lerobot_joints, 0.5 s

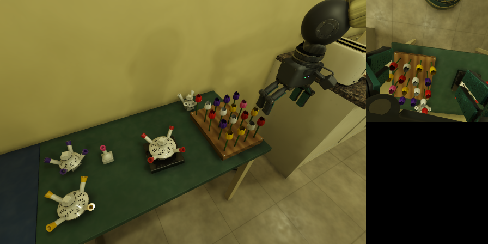R joints 152 12 35 111 -30 -55 46, 633 -21 355, 0 0 -100, 0 100 0, 112. Torso joints 639. Base. Camera 335 394 706, 65 -23 -72, -31 -95 3
{"j1.pos": 152.4, "j2.pos": 11.6, "j3.pos": 34.8, "j4.pos": 110.7, "j5.pos": -29.9, "j6.pos": -55.3, "j7.pos": 46.1, "grip.pos": 100, "t1.pos": 639.4, "forward.pos": 0.0, "left.pos": 0.0, "turn_left.pos": 0.0}

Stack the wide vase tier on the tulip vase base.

{"j1.pos": 152.4, "j2.pos": 11.4, "j3.pos": 34.9, "j4.pos": 110.6, "j5.pos": -29.8, "j6.pos": -55.4, "j7.pos": 46.2, "grip.pos": 100, "t1.pos": 639.4, "forward.pos": 0.0, "left.pos": 0.0, "turn_left.pos": 12.8}
